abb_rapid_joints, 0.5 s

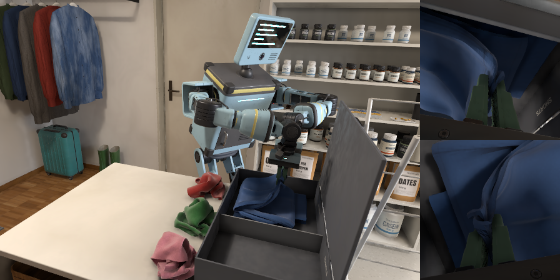R joints 118 28 -101 84 -89 85 104, 566 -172 955, 3 -9 -100, -76 -65 4, 7. L joints 113 11 -95 95 80 -68 38, 489 -70 956, 20 -27 -94, 75 66 -3, 7. Torso joints 443. Base. Camera 1216 -910 1467, -79 50 -35, 52 85 4
T_ROB_R: MoveAbsJ [117.7,28.2,-101.1,83.6,-88.8,85.3,104.1], vmax, fine, tool0;
T_ROB_R: g_MoveTo 6.9;
T_ROB_L: MoveAbsJ [112.8,11.2,-95.0,95.0,79.6,-68.2,38.0], vmax, fine, tool0;
T_ROB_L: g_MoveTo 6.5;
Set_torso [443.4];
Set_base [0.0,0.0,0.0];

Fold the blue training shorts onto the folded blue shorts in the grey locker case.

T_ROB_R: MoveAbsJ [113.2,18.8,-102.4,68.9,-89.3,84.9,99.0], vmax, fine, tool0;
T_ROB_R: g_MoveTo 4.8;
T_ROB_L: MoveAbsJ [108.5,14.4,-96.4,89.9,81.1,-63.3,29.8], vmax, fine, tool0;
T_ROB_L: g_MoveTo 5.9;
Set_base [-0.1,-0.2,0.0];
